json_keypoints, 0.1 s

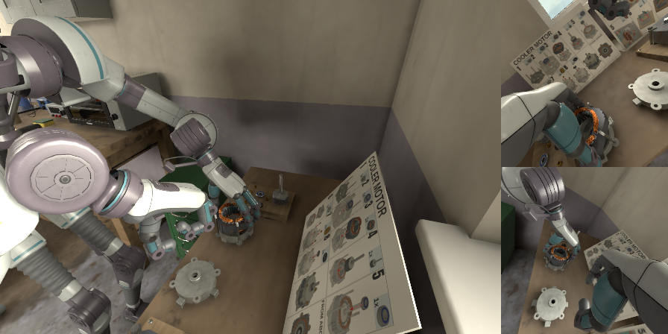R 593 -107 195, 0 0 -100, 58 82 0, 21, tips 24 29 134, 25 87 136, 8 54 93. L 593 113 74, 2 5 -100, -98 20 -1, 108, tips 22 5 154, 30 -124 155, 6 -123 155. Base. Camera 811 -359 535, -27 82 -51, 96 28 -4
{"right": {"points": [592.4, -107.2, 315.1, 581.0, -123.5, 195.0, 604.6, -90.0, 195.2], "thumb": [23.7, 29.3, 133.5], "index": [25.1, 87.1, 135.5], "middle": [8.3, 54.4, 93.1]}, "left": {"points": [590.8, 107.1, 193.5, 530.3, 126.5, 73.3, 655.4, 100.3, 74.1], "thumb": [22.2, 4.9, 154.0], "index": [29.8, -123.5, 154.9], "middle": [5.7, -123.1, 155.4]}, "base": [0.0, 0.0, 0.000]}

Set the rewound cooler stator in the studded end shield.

{"right": {"points": [591.5, -107.2, 315.7, 580.1, -123.6, 195.6, 603.9, -90.0, 195.8], "thumb": [23.7, 28.8, 133.4], "index": [24.9, 86.6, 134.9], "middle": [8.1, 54.4, 92.9]}, "left": {"points": [589.5, 106.8, 190.5, 536.5, 124.6, 70.3, 647.1, 101.5, 71.2], "thumb": [21.9, -26.1, 156.1], "index": [27.4, -99.6, 157.9], "middle": [7.5, -114.2, 155.8]}, "base": [0.1, -0.1, 0.000]}
